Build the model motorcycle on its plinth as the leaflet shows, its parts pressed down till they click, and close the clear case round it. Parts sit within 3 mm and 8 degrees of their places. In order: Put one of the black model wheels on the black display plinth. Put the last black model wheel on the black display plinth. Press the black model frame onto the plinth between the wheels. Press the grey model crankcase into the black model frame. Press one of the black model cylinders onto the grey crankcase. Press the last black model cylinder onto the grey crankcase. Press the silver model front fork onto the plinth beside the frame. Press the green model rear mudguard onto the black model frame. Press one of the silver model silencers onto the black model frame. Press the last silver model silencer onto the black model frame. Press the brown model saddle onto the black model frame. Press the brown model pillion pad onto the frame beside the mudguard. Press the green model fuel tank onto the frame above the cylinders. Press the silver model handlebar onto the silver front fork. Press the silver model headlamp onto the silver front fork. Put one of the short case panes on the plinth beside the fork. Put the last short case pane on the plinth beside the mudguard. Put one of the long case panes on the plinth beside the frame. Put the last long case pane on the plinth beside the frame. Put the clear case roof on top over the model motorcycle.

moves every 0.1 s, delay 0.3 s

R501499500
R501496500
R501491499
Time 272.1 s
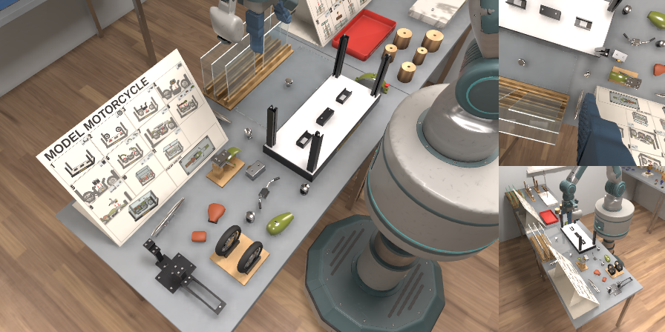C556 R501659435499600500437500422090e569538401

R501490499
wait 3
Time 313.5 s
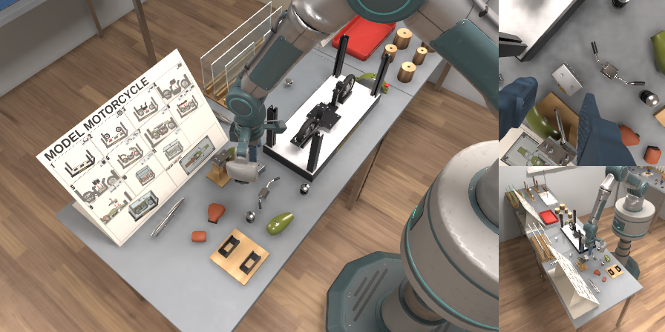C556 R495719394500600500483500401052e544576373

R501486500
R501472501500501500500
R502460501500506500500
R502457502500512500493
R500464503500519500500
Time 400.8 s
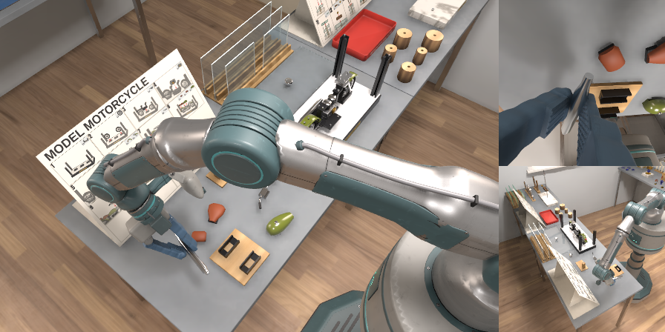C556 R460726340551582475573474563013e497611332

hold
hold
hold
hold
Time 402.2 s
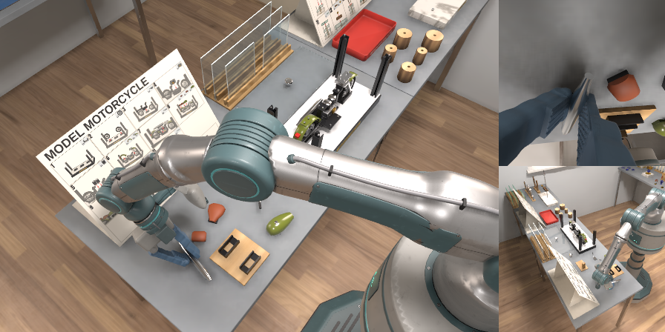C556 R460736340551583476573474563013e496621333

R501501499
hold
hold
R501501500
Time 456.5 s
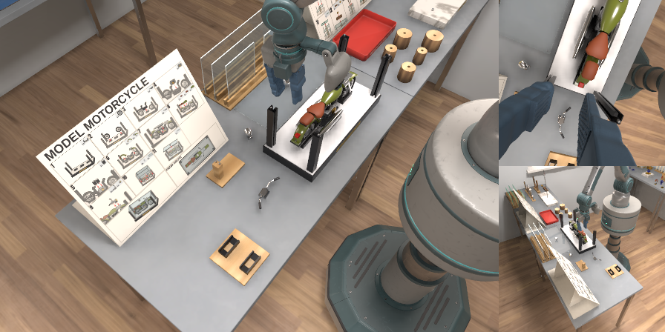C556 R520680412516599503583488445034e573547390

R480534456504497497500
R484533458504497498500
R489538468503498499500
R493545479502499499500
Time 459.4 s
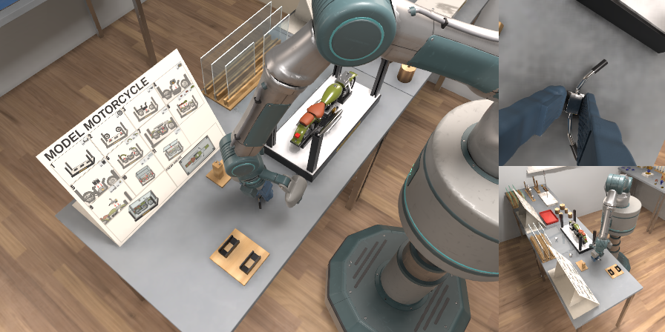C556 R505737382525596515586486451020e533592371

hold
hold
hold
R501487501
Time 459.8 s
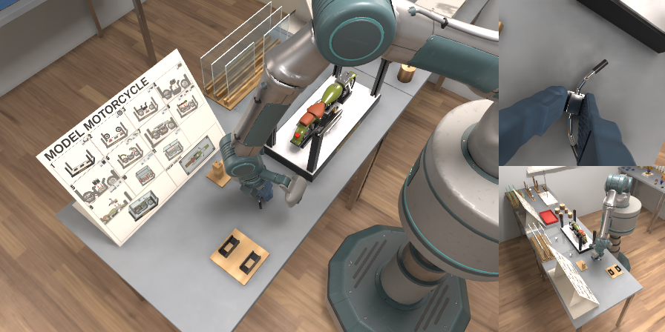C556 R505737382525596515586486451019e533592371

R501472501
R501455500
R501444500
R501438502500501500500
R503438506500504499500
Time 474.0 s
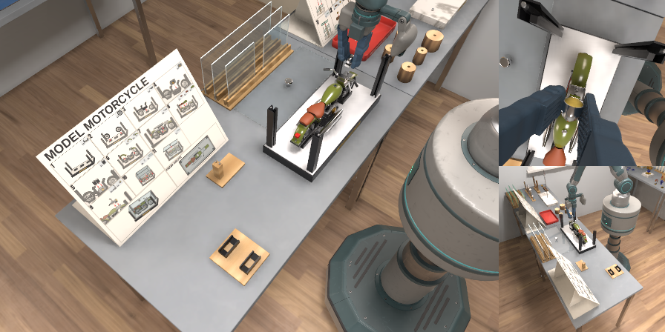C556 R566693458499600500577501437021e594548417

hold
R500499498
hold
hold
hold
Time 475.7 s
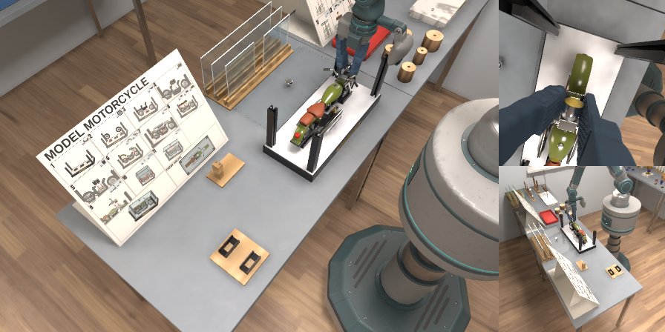C556 R566700458500600499578499437021e591552422

hold
hold
R500502498500499501500
R500505498
R500507498
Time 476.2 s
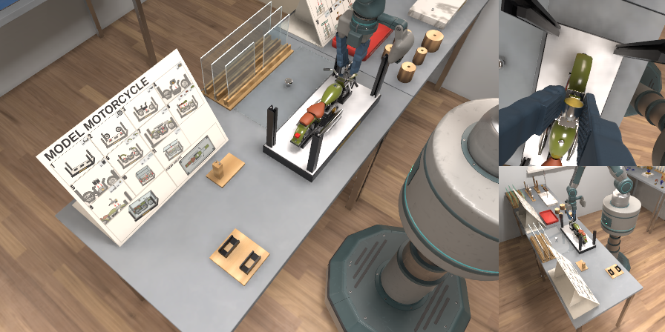C556 R566698458500600499578499437021e592551421

R500506498
R501504498
R501504498499500500500
hold
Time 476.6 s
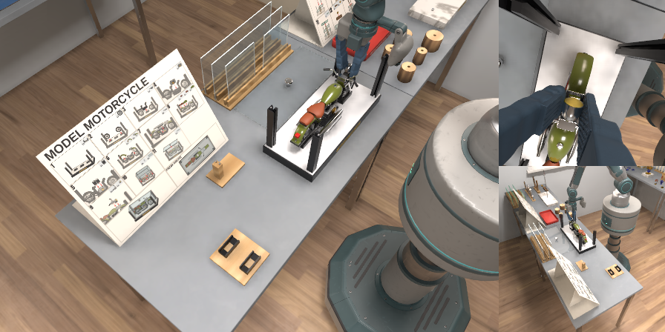C556 R566700457499600499578500438021e591552422

hold
R501499498
R501494498
R500494499
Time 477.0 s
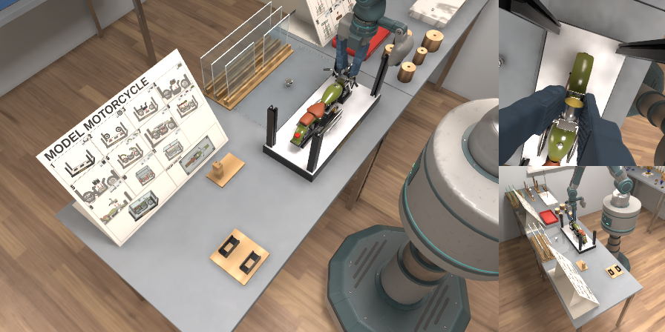C556 R566700457499600499578500437021e591552422

hold
R500498499
hold
hold
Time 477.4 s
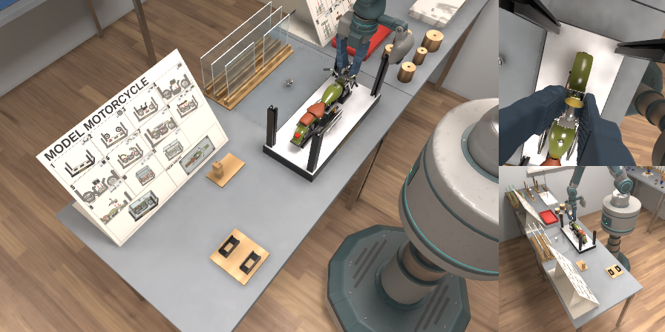C556 R566699457499600498578500438021e592551421

hold
R501501499500499500500
R501504499
R501505499
R500505499
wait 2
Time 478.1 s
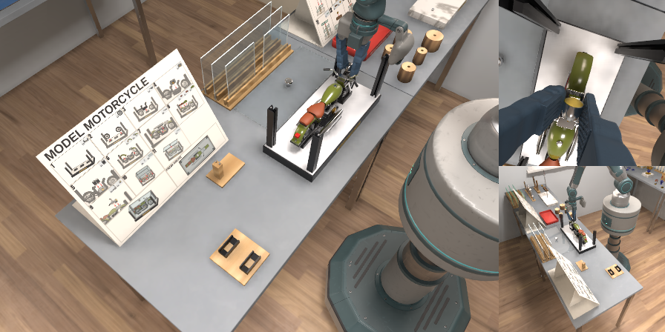C556 R566700457499600498579500438021e591552422

R500499498
R500494498
R501494499
hold
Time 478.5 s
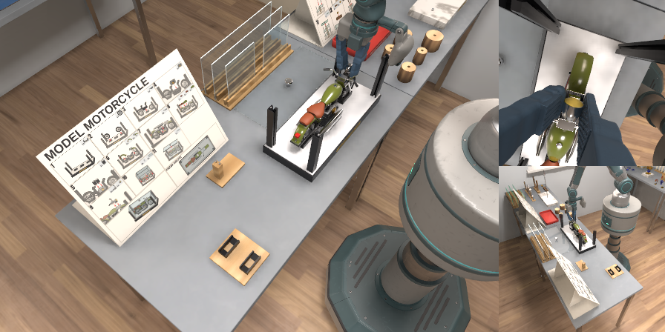C556 R566700457499600499579500438021e591552422

R501498499
hold
hold
hold
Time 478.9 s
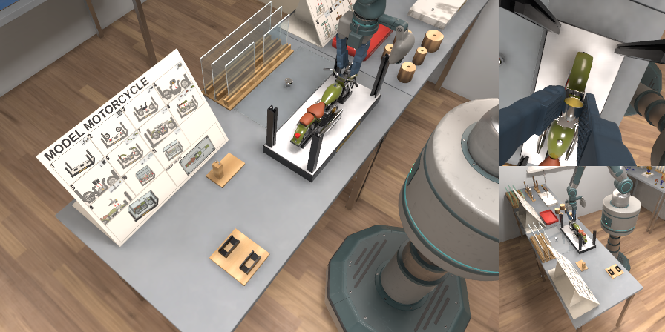C556 R566699457499600498579500438021e592551421

R500503499
R500507500
hold
R501502500
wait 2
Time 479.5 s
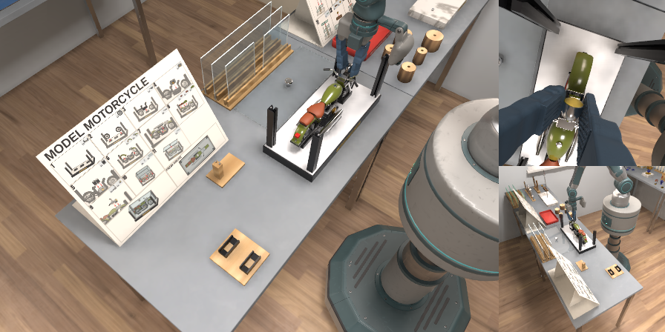C556 R566700457499600498579499438021e591552422

R501501500
R501501501
hold
R501500500
hold
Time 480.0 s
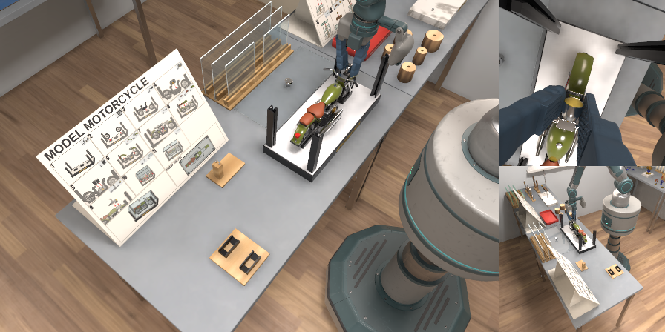C556 R566700457499600498579500438021e591552422

hold
R500503499
R501507499
R501506499
R500504499500500499500
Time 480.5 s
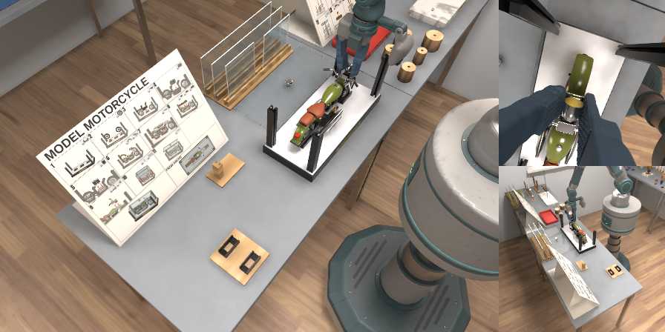C556 R566701458499600498579499438021e591553423

hold
hold
R500502499
R500500499500500500500
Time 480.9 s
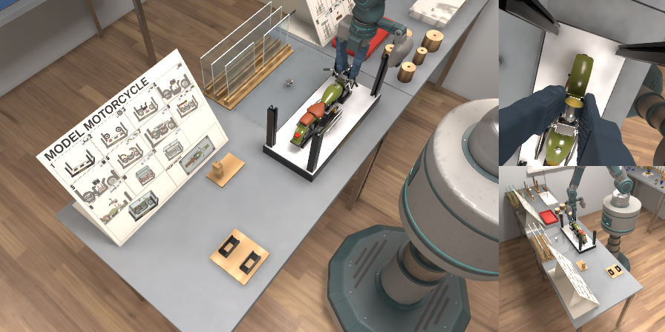C556 R566702458500600499579499438021e590553423

R500499499
hold
R500498499
hold
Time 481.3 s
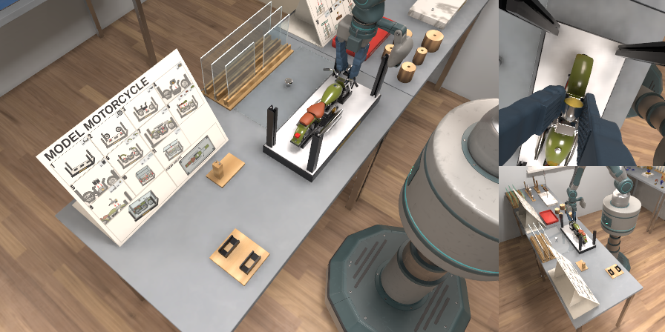C556 R566702458500600499579500438021e590553423

hold
hold
R500499499500500500514
R500499499500500500512
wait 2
R501499499
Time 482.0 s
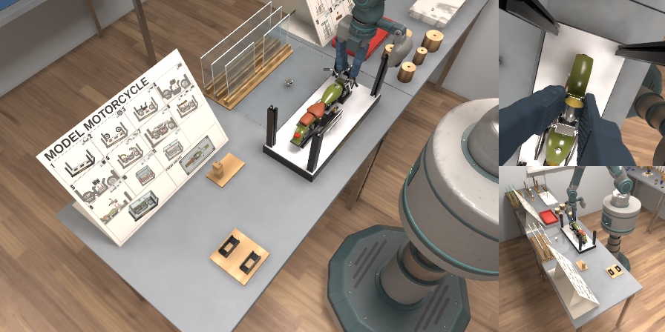C556 R566702458500600499579499438021e590553423

R502499498
R504498496
R504489496
R502479498
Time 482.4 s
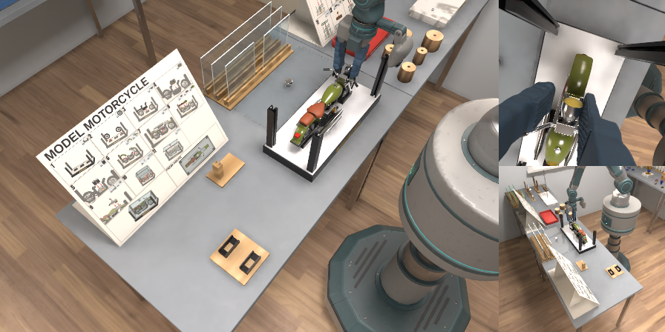C556 R566702458500600499579499438033e590553423

R498471501500505500500
R493468505500511500500
R485474512500522500500
R479484519500532500500
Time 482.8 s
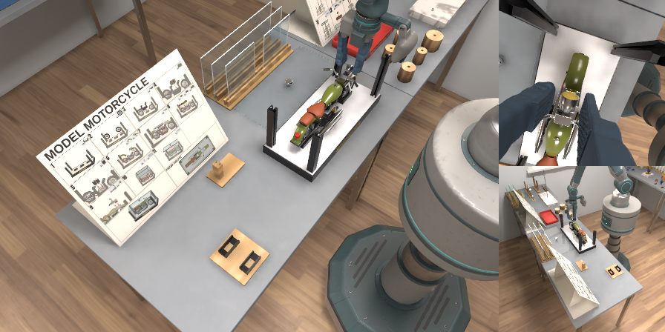C556 R567696457500600499578500437033e593550420

R475491523500538500500
R474492524500540500500
R474493523500541500500
R474493523501542500500
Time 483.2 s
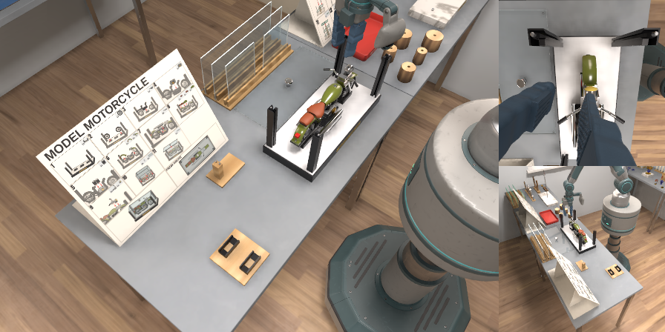C556 R560687463500600499550499413033e594547416

R474495523501542500500
R474496524501541500500
R473497524501541500500
R473497524501542500500
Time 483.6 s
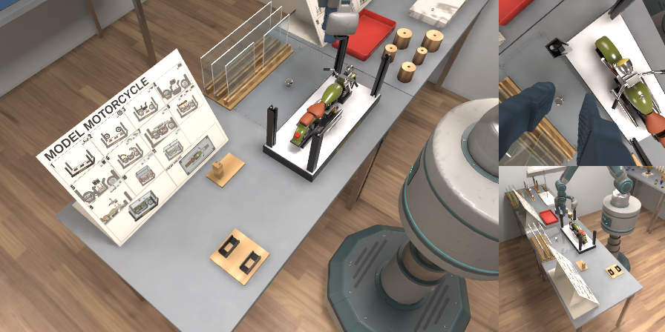C556 R549684474500600499490499401033e589552420

R474498523501542501500
R474499523501541501500
R474500524501541500500
R473501524501542500500
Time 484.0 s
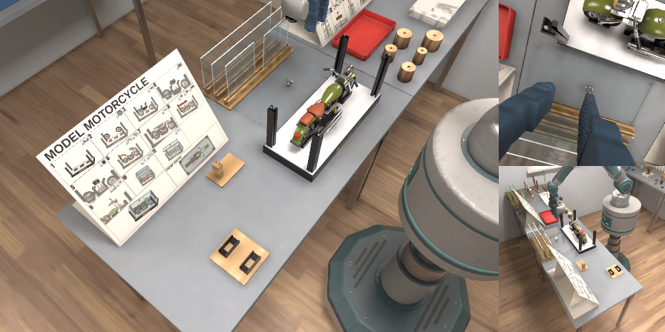C556 R537683485500600500434500425033e583559426

R473503524501542500500
R474504523501541501500
R474504523501541501500
R474504523501541500500
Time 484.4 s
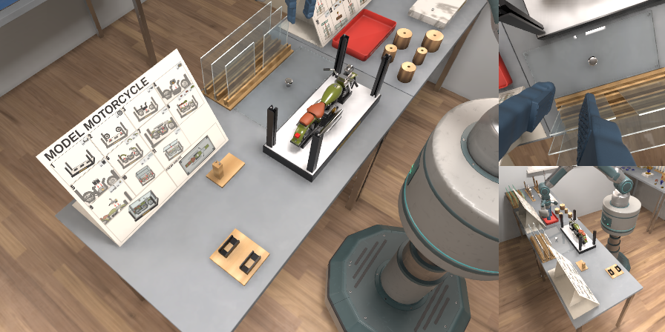C556 R525684495501600500402500478033e577568432

R476508522501538500500
R479513518501533501500
R487518511501521501500
R495521504501509500500
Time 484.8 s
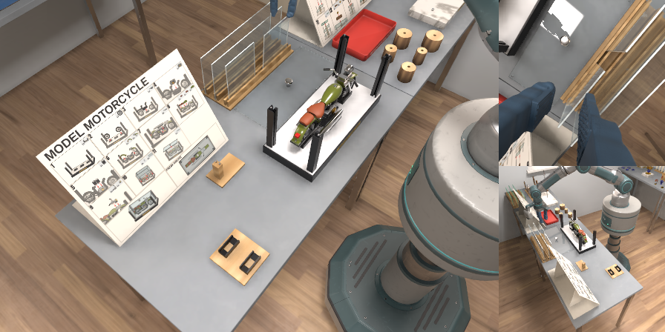C556 R514686506501600499408501538033e570582438

R499514500501503500500
hold
hold
hold
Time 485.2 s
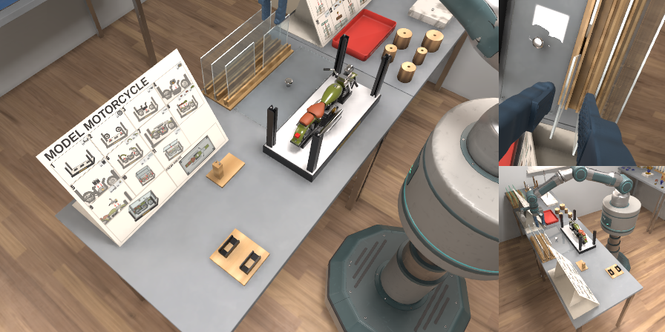C556 R509694511501600499421501562033e566596442

hold
hold
R509504500500500500493
R517510502500501501500
R515517502
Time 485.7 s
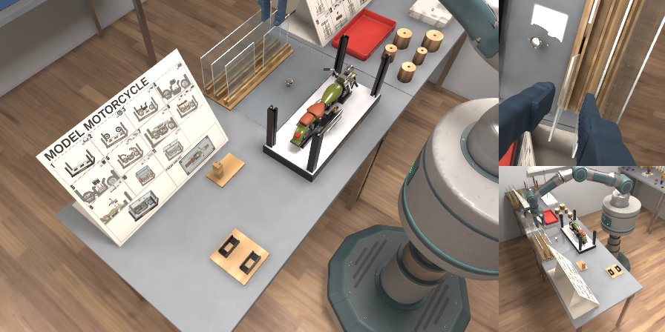C556 R509695511500600500421500562033e566596442

R508522501
R503523499
R501516498
R503507496
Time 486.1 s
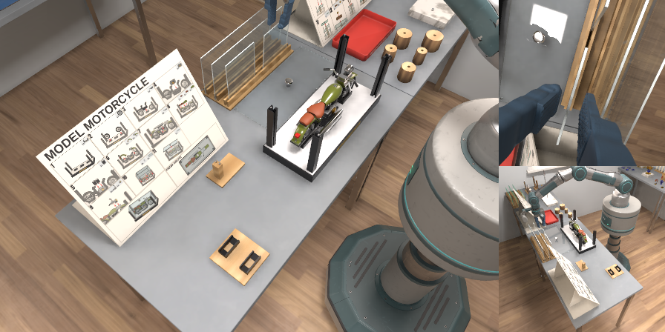C556 R514700512499600500422500562026e568595444

R505501494
R504498496
hold
hold
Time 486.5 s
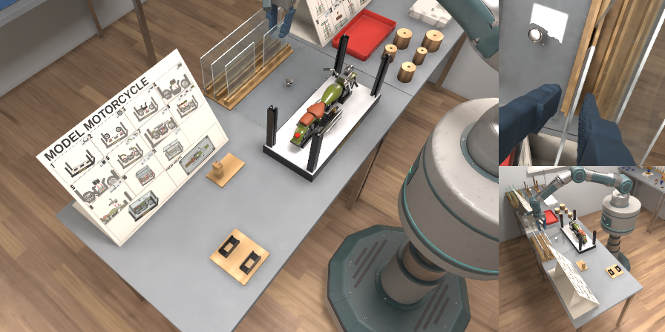C556 R515707511500600500422500562026e568599445

R501499498500500499474
hold
hold
R500498499
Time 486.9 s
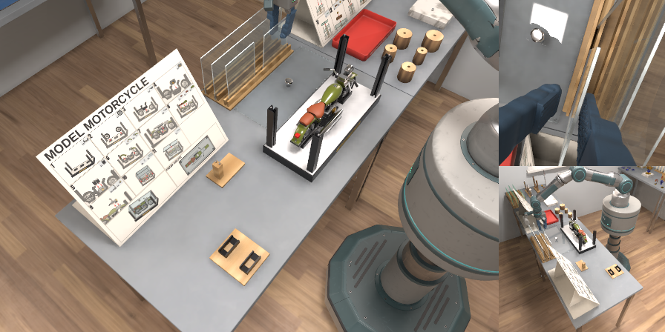C556 R516707511500600500422500562026e568598445

hold
hold
hold
hold
hold
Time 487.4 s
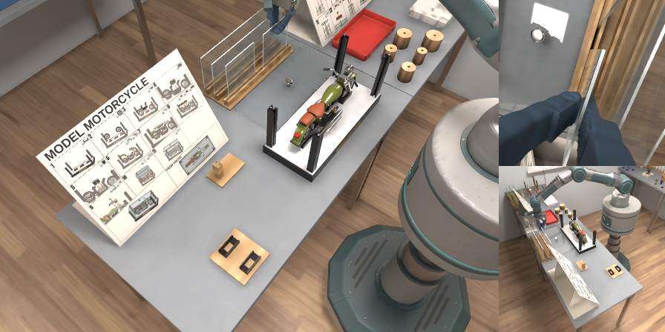C556 R516707511500600500422500563003e568598445

hold
R501497498
hold
R501498498500500500500
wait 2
R500494498
R500489498
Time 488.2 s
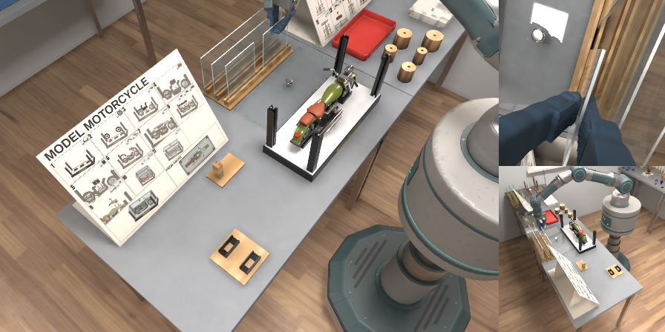C556 R516707511500600500422500563003e568597444

R501487498
R501488498
R501492499
hold
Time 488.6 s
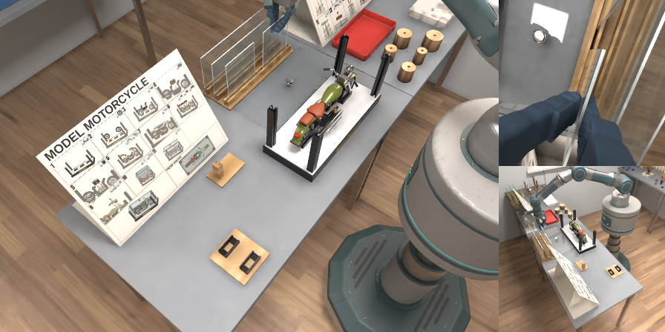C556 R516704511500600500422500563003e568596444

hold
hold
R501486498
R502473497500499500500
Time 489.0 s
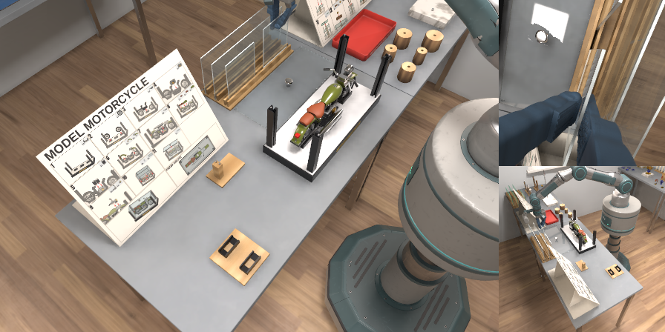C556 R516702511500600500422500563003e569595444

R507462494500495500500
R514461490500490500500
R522467486500484500500
R529474482500479500500
